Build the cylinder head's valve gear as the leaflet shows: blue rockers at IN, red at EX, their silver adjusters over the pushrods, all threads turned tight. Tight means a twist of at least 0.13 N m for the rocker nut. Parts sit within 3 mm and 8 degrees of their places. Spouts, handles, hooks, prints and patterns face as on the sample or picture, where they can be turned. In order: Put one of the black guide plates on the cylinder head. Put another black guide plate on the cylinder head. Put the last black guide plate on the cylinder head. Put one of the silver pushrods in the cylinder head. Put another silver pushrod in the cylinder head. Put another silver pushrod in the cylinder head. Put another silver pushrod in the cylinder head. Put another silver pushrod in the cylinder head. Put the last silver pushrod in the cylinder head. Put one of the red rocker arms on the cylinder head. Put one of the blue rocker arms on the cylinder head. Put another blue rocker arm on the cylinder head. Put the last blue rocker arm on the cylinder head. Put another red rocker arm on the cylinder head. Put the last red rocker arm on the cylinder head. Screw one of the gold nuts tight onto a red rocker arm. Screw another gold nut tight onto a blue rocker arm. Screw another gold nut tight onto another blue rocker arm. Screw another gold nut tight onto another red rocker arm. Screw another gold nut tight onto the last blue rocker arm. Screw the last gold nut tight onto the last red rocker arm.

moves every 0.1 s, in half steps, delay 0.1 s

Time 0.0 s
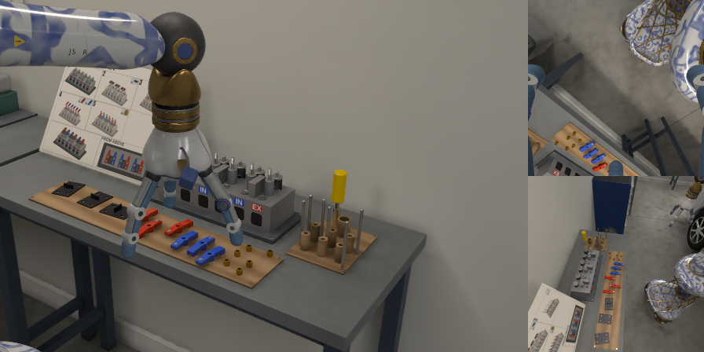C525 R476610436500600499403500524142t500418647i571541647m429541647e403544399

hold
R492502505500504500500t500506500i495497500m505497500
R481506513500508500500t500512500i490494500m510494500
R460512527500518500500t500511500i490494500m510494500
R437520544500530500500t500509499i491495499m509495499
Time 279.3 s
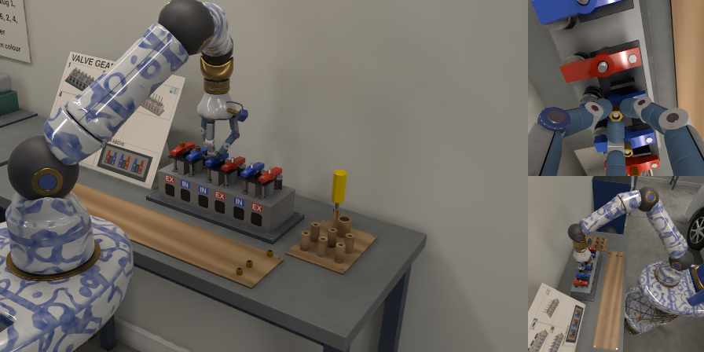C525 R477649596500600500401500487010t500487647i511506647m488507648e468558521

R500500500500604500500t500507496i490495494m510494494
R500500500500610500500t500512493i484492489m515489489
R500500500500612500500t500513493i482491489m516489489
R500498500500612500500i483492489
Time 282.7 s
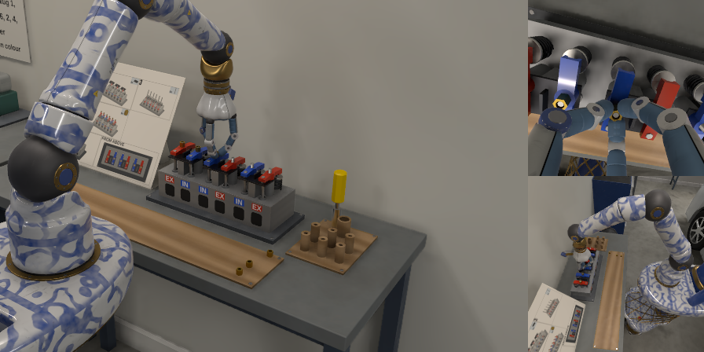C525 R478650596500600499567499425007t500488646i510504646m490506646e442548534

Rt501513493i482495490m512485490
hold
hold
R500496500500508500500t501520488i474489482m523482482
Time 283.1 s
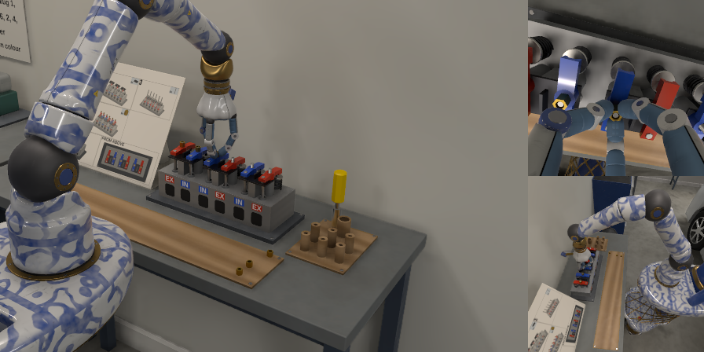C525 R478649596500600499567499425007t500488646i510505646m489505646e442548534

R500496500500516500500t501529479i464483468m533477468
R500496500500518500500t501530478i464482467m534477466
R500496500500518500500
R500496500500518500500t501529479m533476466
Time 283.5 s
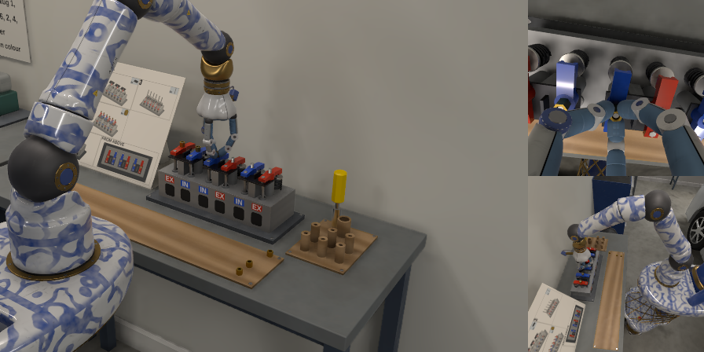C525 R478650596500600499557499418005t500490645i509505646m490506646e441548535

R500496500500518500500t501529479
R500496500500518500500
R500496500502518500500
R500496500502516500500
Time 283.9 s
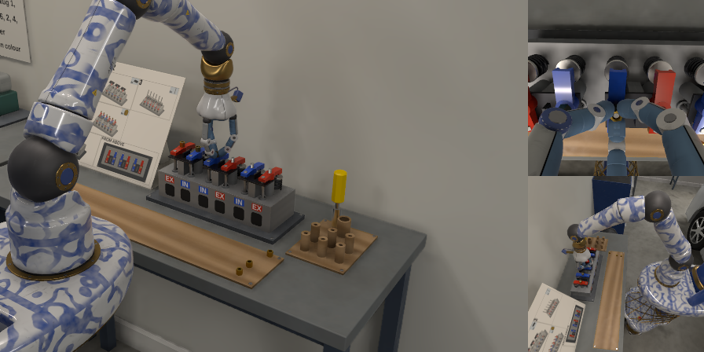C525 R478650596500600499546499411005t500490645i510504646m491507646e440548535

R500496500500516500500
R500496500500516500500t501529479i463484467m531474467
R500496500500514500500
R500496500500514500500
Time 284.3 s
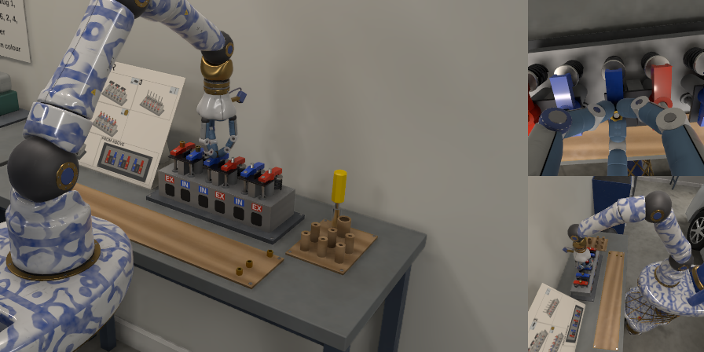C525 R478650596500600499536499407005t500490645i510504646m491507646e439548536

R500496500500514500500t501529479i462485466m531473467
R500496500500514500500
R500496500500514500500
R500496500500514500500
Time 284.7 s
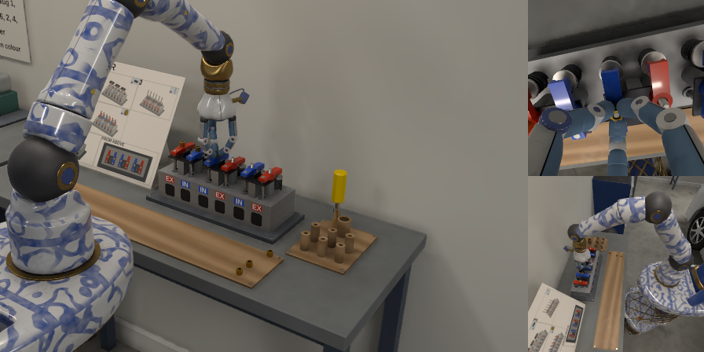C525 R478650596500600499526499404005t500490645i510504646m492507646e439548536

R500496500500512500500
R500496500500512500500t501529479i461486466m530472467
R500496500500512500500
R500496500500512500500
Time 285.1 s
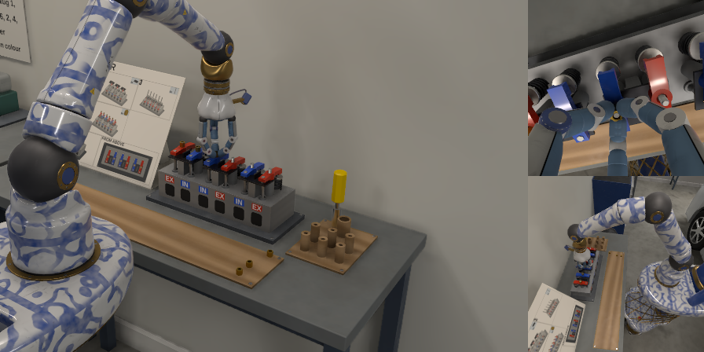C525 R478650596500600499518499402005t500490645i510504646m491506646e438548536

R500496500500510500500
R500496500500506500500
hold
hold
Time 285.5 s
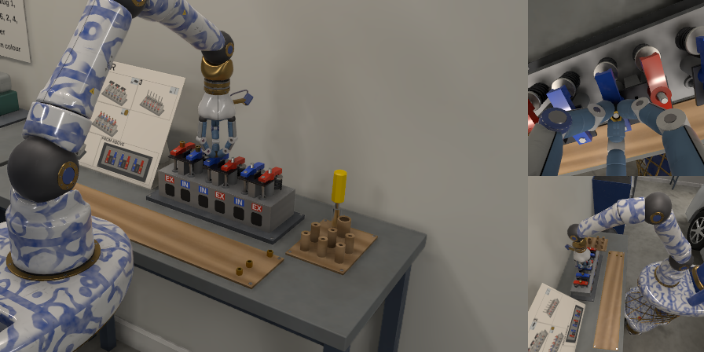C525 R478650596500600499514499401005t500490645i509505646m490506646e438549537

R500496500500506498500
R500496500500512500500
R500496500500512500500
R500496500500512500500
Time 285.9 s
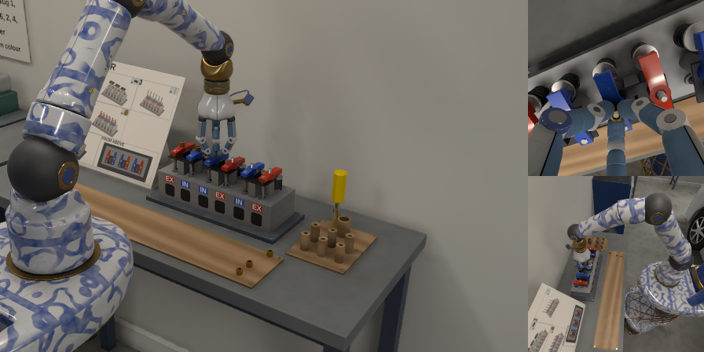C525 R478650596500600499508499400005t500490645i509505646m490506646e437549537

R500496500500512500500
R500496500500510500500
R500496500502510500500
R500496500502510500500
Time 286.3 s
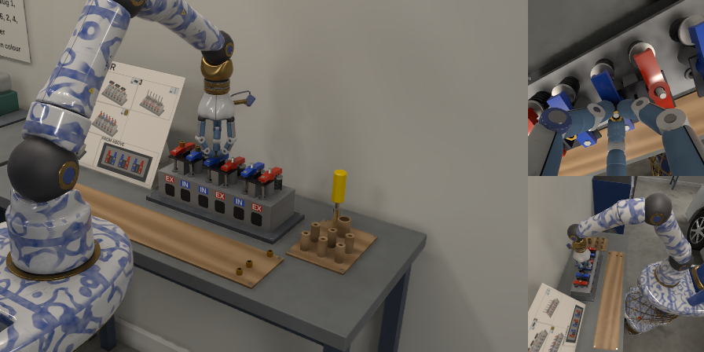C525 R478650596500600499500499400005t500490645i509505646m491506646e437548537

R500496500500510500500e504498496
R500496500500508500500t501529479i462486466m531472466
Rt501529479
Rt501529479
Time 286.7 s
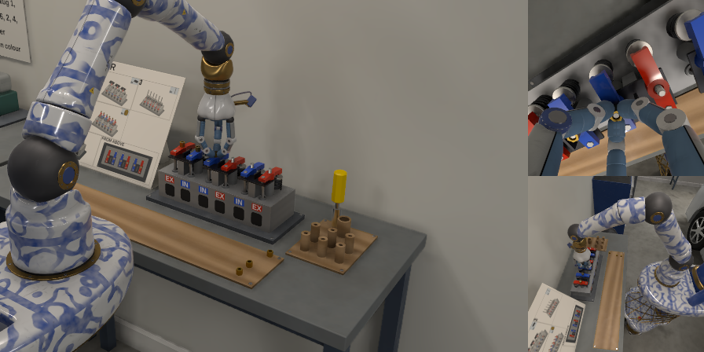C525 R478650596500600499496499400005t500489645i509505646m490506646e438548537

Rt501529479
Rt501529479
Rt501529479
Rt501529479
Rt501529479
Rt501529479
Rt501529479
Rt501529479
Rt501523485i471486477m528479475
Rt500508496i488496494m509491494
Rt500499500i500501500m499500500
Rt500499500i501501500m499500500
Rt500499499m499500499
Rt500498499i501501499m499500499
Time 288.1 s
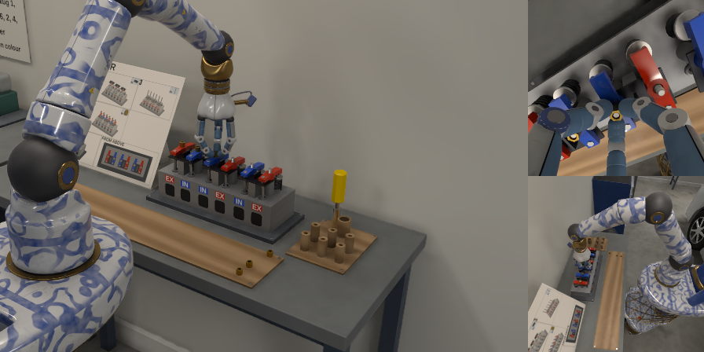C525 R478649596500600499495499400011t500487646i512506647m488508647e438548536

Rt500494500i505503499m495502499
Rt500492501i507505500m493503500
Rt500494501i506504500
Ri503502501m497502501
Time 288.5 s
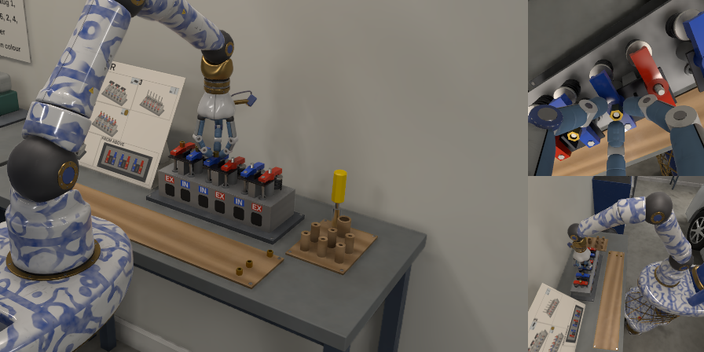C525 R478649596500600500495500400024t500480646i517510646m483510646e438548536

hold
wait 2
R500484500t500502500i497499500m503498500
R500470496500496500500t500503499i495498498m505497498
R507470482500474500500t500513495i483490491m517490491
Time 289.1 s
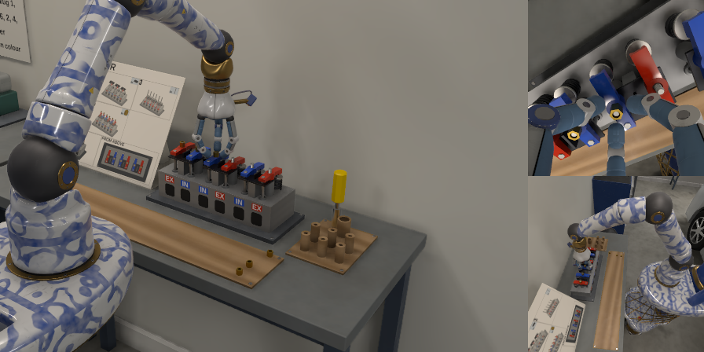C525 R478647596500600500495500400024t500480646i517510647m483510647e437547535

R518478467498448500500t500503500i498499500m502499500
R529488452500422500500t500507497i491494495m510494495
R536498438500402500500t500496503i507504504m493504504
R539504433500392500500i505503503
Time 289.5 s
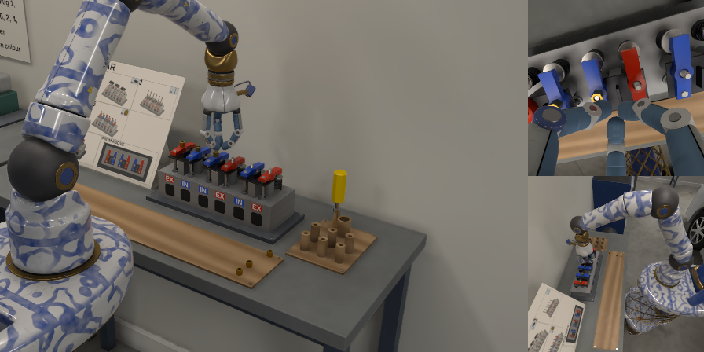C525 R483643587500600500541500409004t500488644i508504643m492504643e440543527

R539510435500392500500
R539514435500392500500
R539516435498392500500
R537520434498392500500
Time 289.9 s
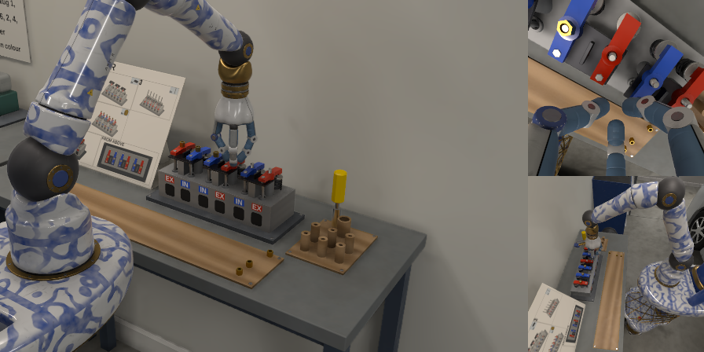C525 R491646573500600500595500469016t500484647i514508646m486508646e446541518

R537526434500392500500e535502458
R539530435500392500500
R541534433500390500500
R539540435498392500500
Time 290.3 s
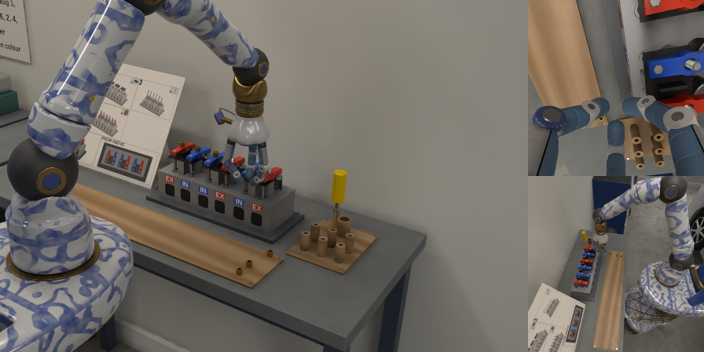C525 R499652558500600500587500550017t500484647i514508647m485508646e454542509

R537546436498394500500
R534556440500400500500
R532562446500410500500
R525564458500430500500
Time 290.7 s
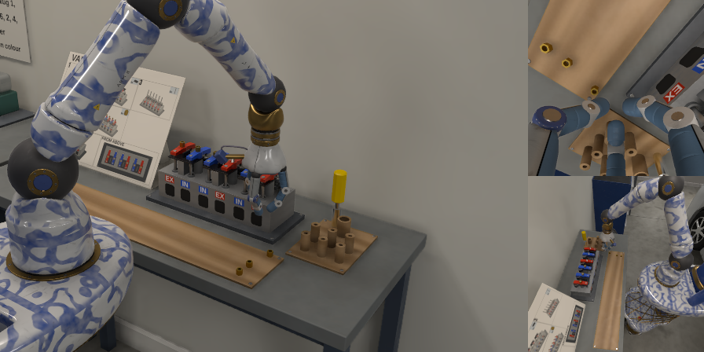C525 R507663544499600500525500597017t500484647i514508647m485508646e464547502

R516560473500456500500e541532483
R507546486500476498500e530526494
R502532494500490498500
R500514498
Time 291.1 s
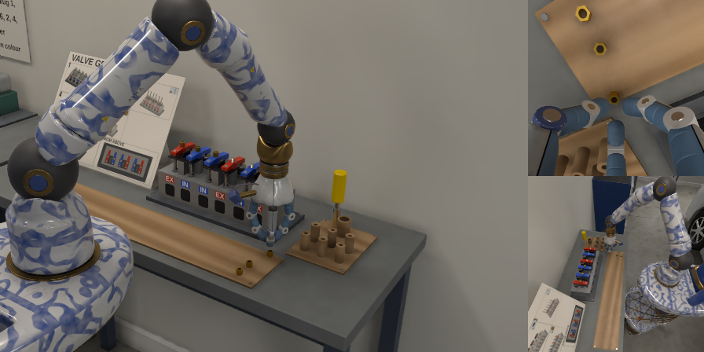C525 R510675539499600500495500600017t500484647i514508647m485508646e471553500

hold
hold
R500500500
hold
hold
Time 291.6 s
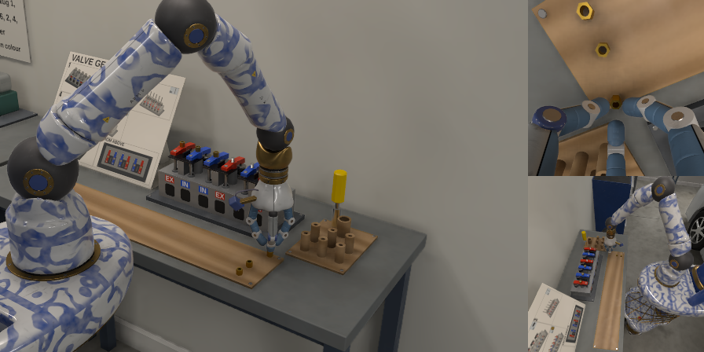C525 R510676539500600500495500600017t500484647i514508647m485508646e471553500

R500500500
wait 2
R500512500
R502524500500502500500
R502524500
R500518500
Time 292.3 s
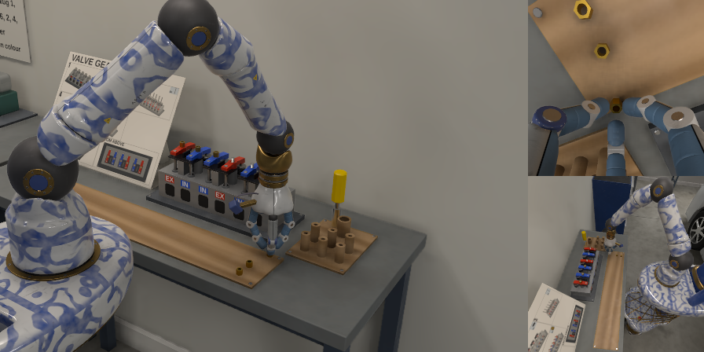C525 R510680539500600500496500600017t500484647i514508647m485508646e473555501

R500510500
hold
hold
hold
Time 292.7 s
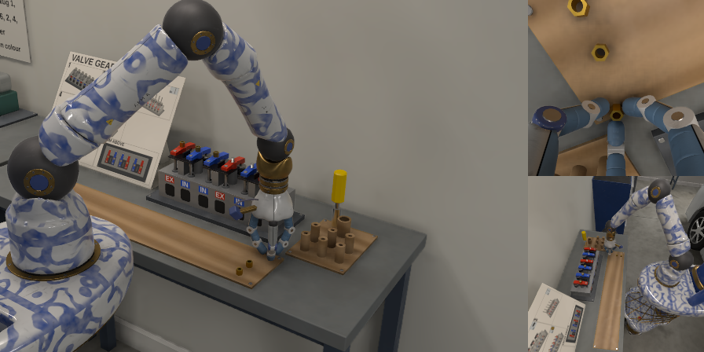C525 R510682539500600500496500600017t500484647i514508647m485508646e474556502

Rt500505500i496498500m504498500
hold
Rt500505500i496497500m504498500
Rt500505500i495497500m504497500
Rt500503498i497498498m503498498
Rt500506496i492495495m508495495
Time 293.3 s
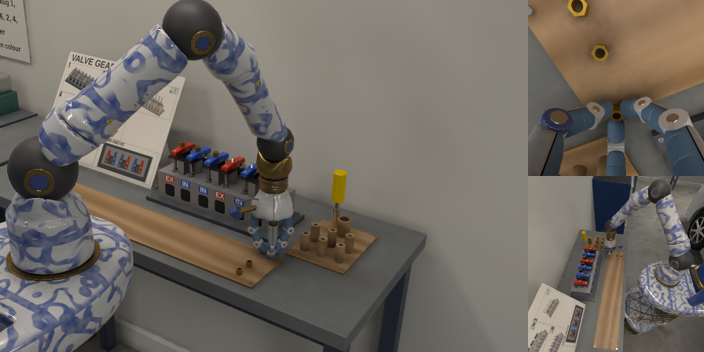C525 R510681539500600500496500600009t500489648i511507648m488507647e474556502

Rt500510494i487492491m513492492
Rt500511494i486492491m513492492
R498492500m513493492
R500478502i487493493
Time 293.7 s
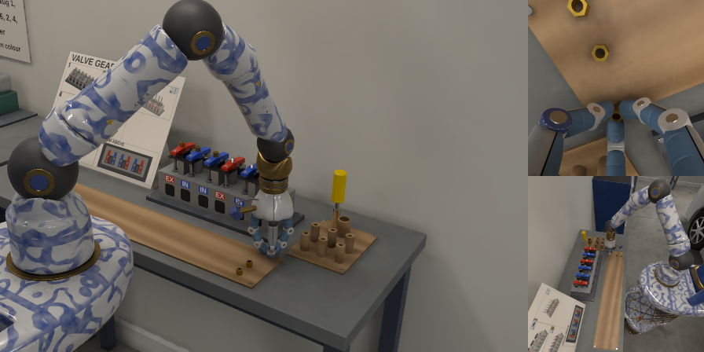C525 R510681539500600500496500600007t500489646i510506646m489506646e474555502

R497456508500490500500t500510495
R491430519500472500500
R481416537500446500500
R474414556500418500500
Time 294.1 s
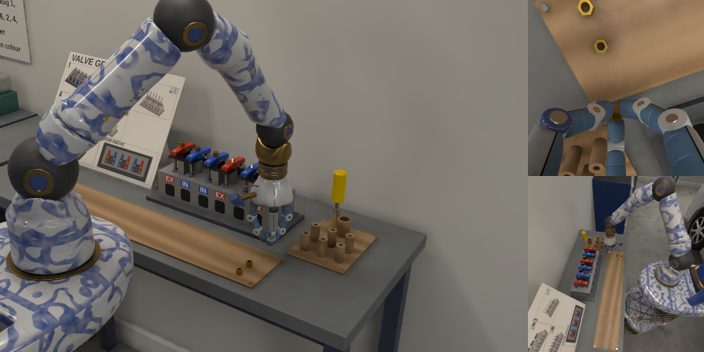C525 R509669542500600500480500598007t500489646i510506646m490506646e468549499

R469420570498400502500
R467432576498392502500
R466444578500390502500
R464452578500390502500e515514509
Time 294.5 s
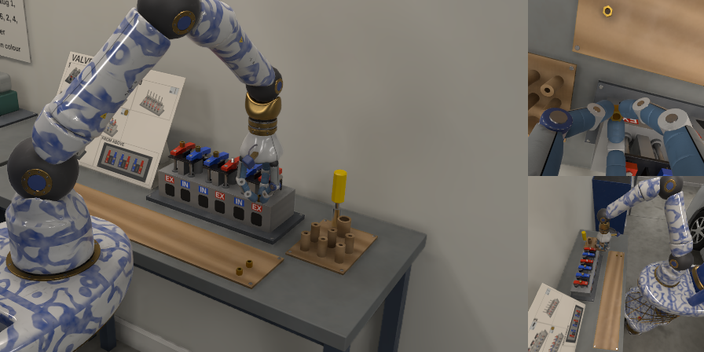C525 R502653557500600499418501557007t500489646i510506646m490506646e465547500

R464460578502388500500
R467468576502390500500
R467474574500392500500
R467480574500394500500i487492492m512493493
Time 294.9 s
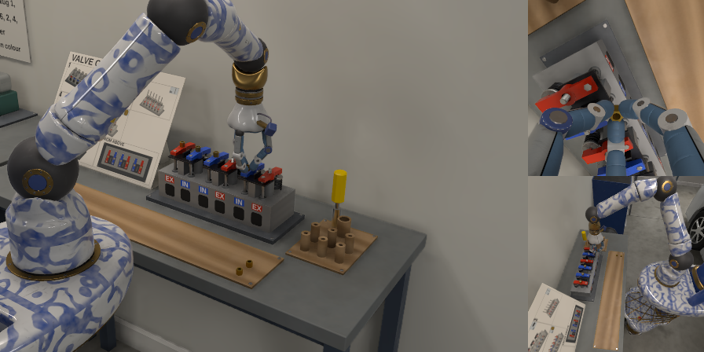C525 R495644574500600499403500475007t500489646i510506646m490506646e470552505

R469490566500406502500
R474500552502424502500
R483508537502444500500
R490514521500468498500
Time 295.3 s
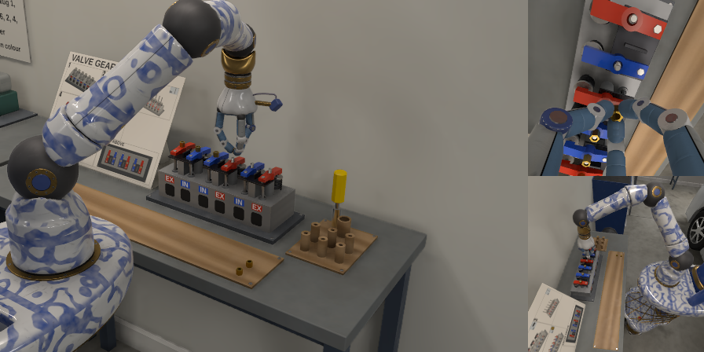C525 R488643588499600499439499421007t500489646i510506646m490506646e474559512

R493514512500486500500
R500506502502496500500
hold
hold
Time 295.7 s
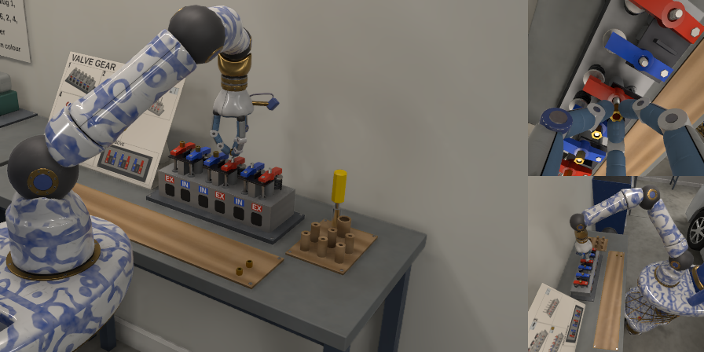C525 R488645590500600499448500415007t500489646i510506646m490506646e474560513

hold
R500504500
R500508500500500498500
R500512500
